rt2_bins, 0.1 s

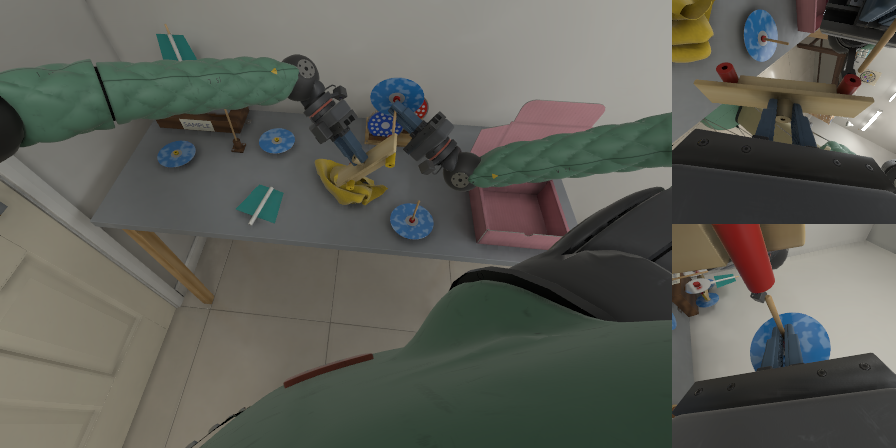R 590 -434 297, 82 41 40, -37 -16 91, 4. L 553 -320 230, -69 -34 -64, -60 -23 77, 20. Base. Camera 124 -41 750, 48 -25 -84, -46 -89 0

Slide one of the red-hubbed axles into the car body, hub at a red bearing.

0 126 129 128 128 128 129 255 128 128 128 128 128 128 255 128 128 128
